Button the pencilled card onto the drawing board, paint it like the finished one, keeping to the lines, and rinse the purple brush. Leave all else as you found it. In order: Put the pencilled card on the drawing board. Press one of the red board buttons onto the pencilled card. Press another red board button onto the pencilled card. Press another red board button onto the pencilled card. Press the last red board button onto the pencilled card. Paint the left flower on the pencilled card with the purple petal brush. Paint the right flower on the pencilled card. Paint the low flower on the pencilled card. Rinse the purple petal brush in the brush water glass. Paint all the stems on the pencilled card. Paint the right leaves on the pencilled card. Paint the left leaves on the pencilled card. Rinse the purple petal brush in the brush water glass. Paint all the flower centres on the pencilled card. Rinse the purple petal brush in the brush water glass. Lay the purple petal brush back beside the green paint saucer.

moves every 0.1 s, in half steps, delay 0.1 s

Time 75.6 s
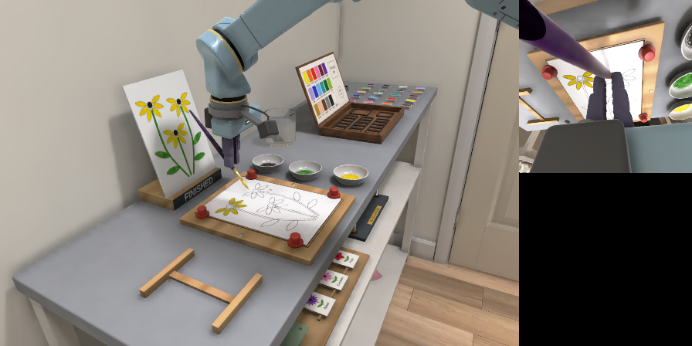C526 R482574405495600504551499586007e545490360

R491512492
R484510487
R480506487
R491502499
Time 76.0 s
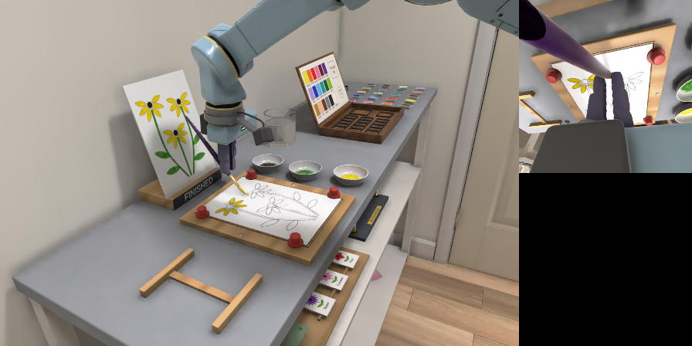C526 R479576403495600504551499586007e543493360

R504500512
R511500517
R510500514
R516500513
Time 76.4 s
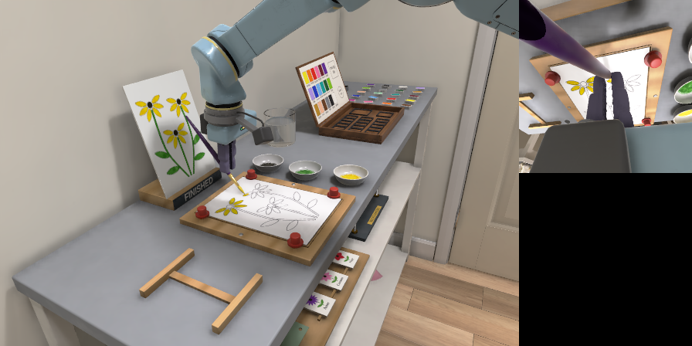C526 R480577405495600504551499586007e544493361

R520500510
R508500495
R491500480
R483500479
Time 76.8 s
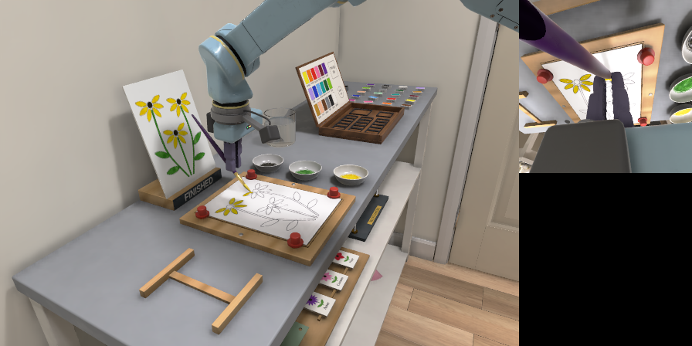C526 R482576406494600504551499586007e545491361

R483498486
R490492493
R501488498
R518490505
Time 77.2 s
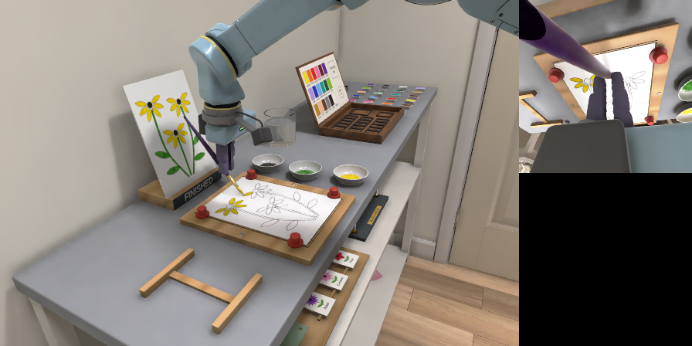C526 R479576403495600504551499586007e544492360

R532498506
R524504499
R505508492
R489510483
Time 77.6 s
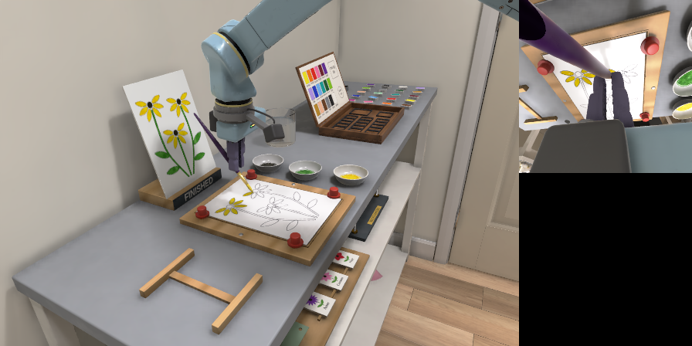C526 R484575403494600504551499586007e546488359

R485508479e493514481
R497502493
R511500512
R513500520
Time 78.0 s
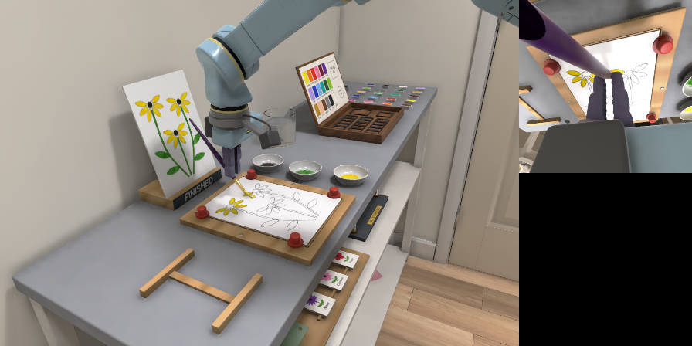C526 R483576402495600505551499586007e545489357

R506502516
R501500517
R498500518
R492500502
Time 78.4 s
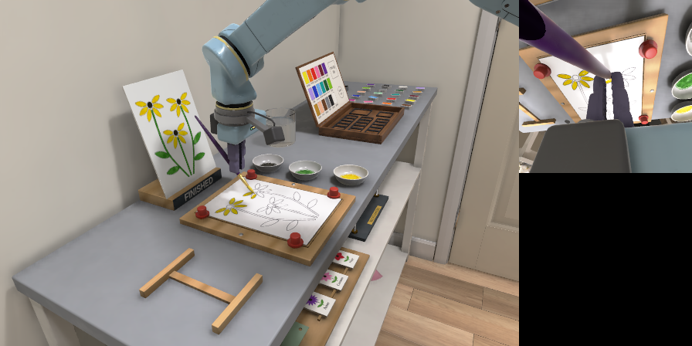C526 R484576405495600504551499586007e545489359

R488500482
R490500475
R497500479
R504494486
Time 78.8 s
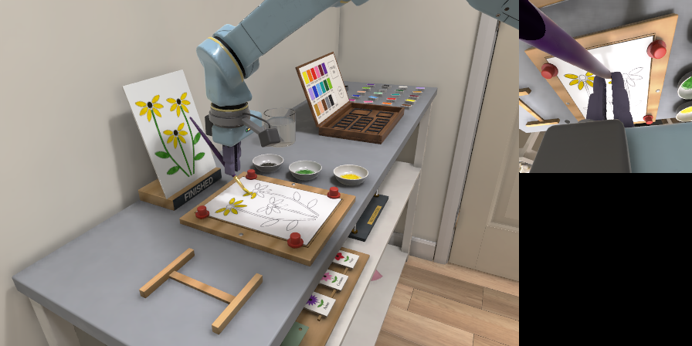C526 R482576402495600505551499586007e545490358

R512488493
R524490504
R531496511
R518504512
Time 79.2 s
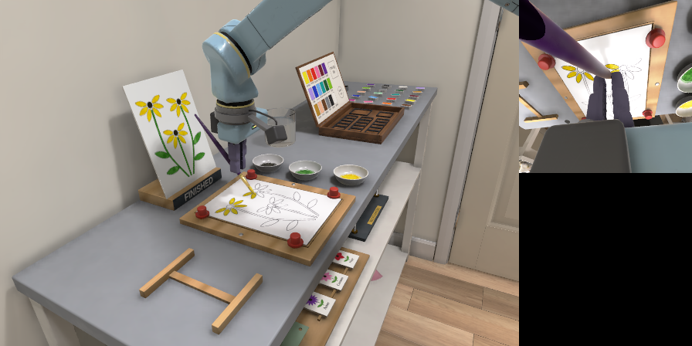C526 R486575402494600505551499586007e546487357

R500508512
R490510520
R488506523
R491504506
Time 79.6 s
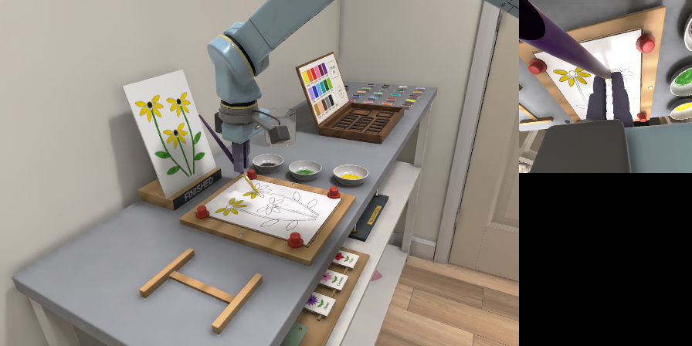C526 R486576405495600504551499586007e546487359

R494500487
R503500481
R510500485
R513500487
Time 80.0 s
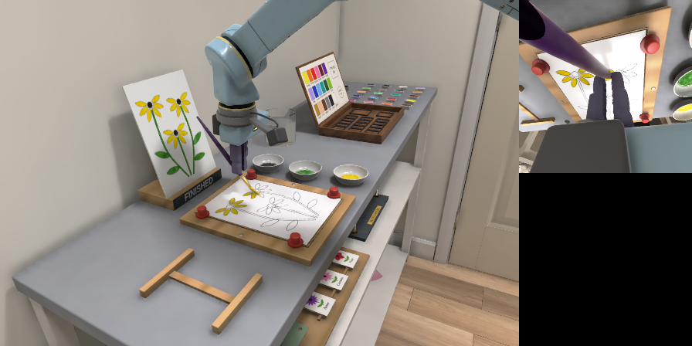C526 R486577403495600504551499586007e546487358

R513500492
R507500504
R502500516
R493500522
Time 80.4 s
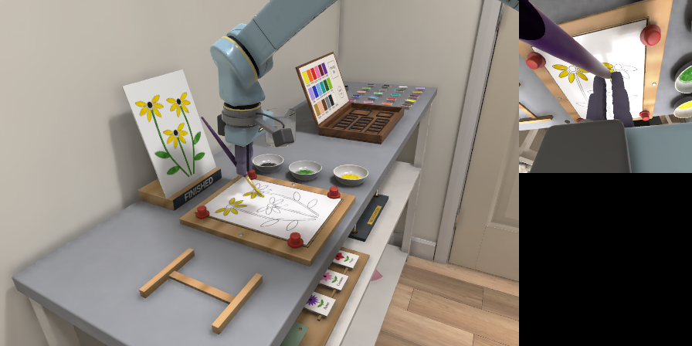C526 R487576403495600505551499586007e547486357

R488498518
R490494508
R502488501
R518484502e508484491
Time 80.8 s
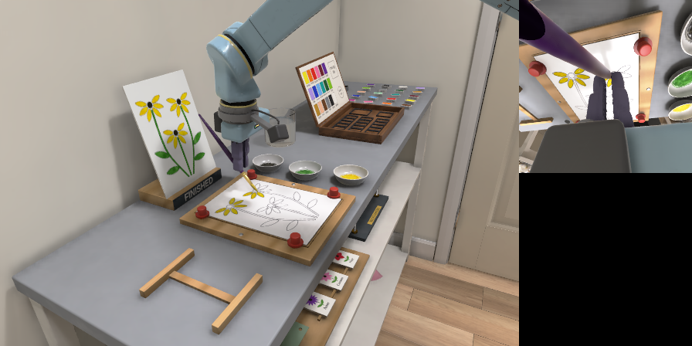C526 R486576405495600504551499586007e546488360

R532486509
R542490513
R543494514
R528498509
